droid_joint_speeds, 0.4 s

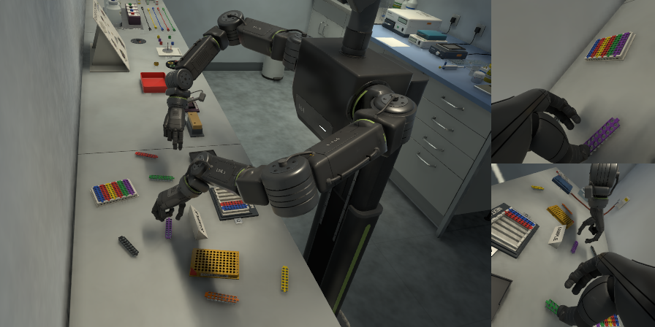R joints 91 74 -116 111 112 -37 -52, 429 -261 127, 0 0 -100, 35 94 0, 23, tips 13 22 104, 20 57 106, 5 57 105, -8 34 56, -18 33 50. L joints 79 22 -112 97 35 -54 84, 517 1 66, -1 0 -100, -95 31 1, 29, tips 12 -19 105, 20 -60 106, 5 -60 106, -9 -34 55, -18 -33 50. Torso joints 829. Base. Camera 709 784 810, -37 -74 -56, -92 37 12

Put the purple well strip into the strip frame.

[0.00, 0.00, 0.00, 0.00, 0.00, 0.00, 0.00, 0.71, 0.000, 0.000, 0.000, 0.000, 0.000, 0.000, 0.000, 0.000, 0.000, 0.000, 0.000, 0.000, 0.000, 0.000, 0.000, -0.02, -0.02, 0.01, -0.03, 0.01, -0.02, 0.01, 0.65, 0.000, 0.000, 0.000, 0.000, 0.000, 0.000, 0.000, 0.000, 0.000, 0.000, 0.000, 0.000, 0.000, 0.000, 0.000, 0.000, 0.000, 0.000, 0.000]
